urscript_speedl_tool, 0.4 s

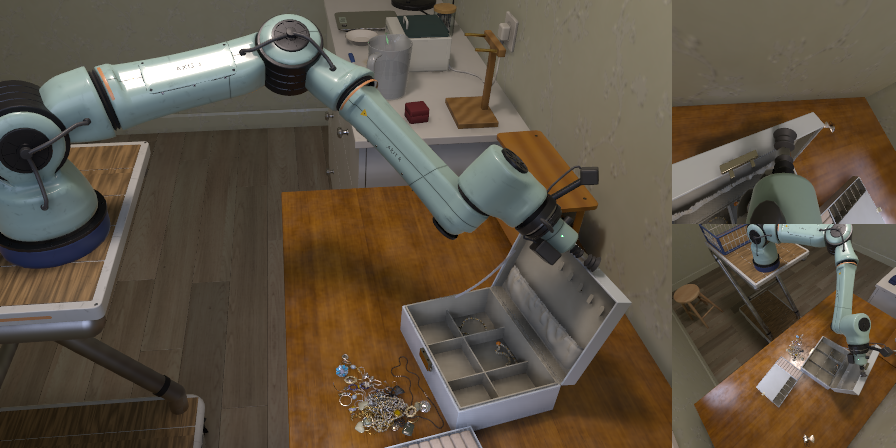R 378 611 687, 75 56 -35, -1 -52 -85, 0. Camera 840, 0 61 79, 100 0 0

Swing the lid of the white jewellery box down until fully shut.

speedl(in_tool([-0.083, 0.042, -0.081, 0.31, -0.10, 0.37]), a=5)
rq_move(255)
